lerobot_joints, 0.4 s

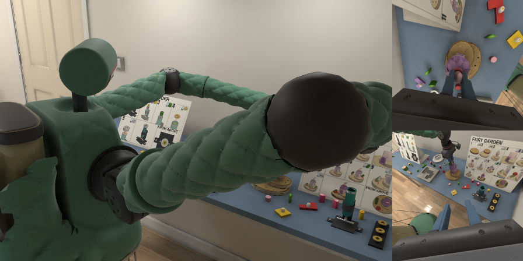R joints 9 125 -12 116 -16 45 115, 629 -476 389, 40 60 -69, 84 -55 0, 35. L joints 99 15 -103 78 101 -82 -15, 873 -74 144, 0 1 -100, -97 -24 0, 16. Torso joints 579. Base. Camera -304 -910 795, 61 71 -36, 77 -64 2
{"right_j1.pos": 9.0, "right_j2.pos": 125.1, "right_j3.pos": -12.5, "right_j4.pos": 115.9, "right_j5.pos": -16.4, "right_j6.pos": 45.0, "right_j7.pos": 115.0, "right_grip.pos": 32, "left_j1.pos": 99.5, "left_j2.pos": 14.7, "left_j3.pos": -103.4, "left_j4.pos": 78.0, "left_j5.pos": 100.9, "left_j6.pos": -81.6, "left_j7.pos": -14.8, "left_grip.pos": 14, "t1.pos": 578.9, "forward.pos": 0.0, "left.pos": 0.0, "turn_left.pos": 0.0}

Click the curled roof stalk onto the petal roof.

{"right_j1.pos": 8.8, "right_j2.pos": 125.1, "right_j3.pos": -12.3, "right_j4.pos": 115.8, "right_j5.pos": -16.4, "right_j6.pos": 45.0, "right_j7.pos": 115.0, "right_grip.pos": 32, "left_j1.pos": 99.2, "left_j2.pos": 14.4, "left_j3.pos": -104.3, "left_j4.pos": 77.8, "left_j5.pos": 101.0, "left_j6.pos": -80.8, "left_j7.pos": -15.0, "left_grip.pos": 9, "t1.pos": 578.6, "forward.pos": 0.0, "left.pos": 0.0, "turn_left.pos": 0.0}
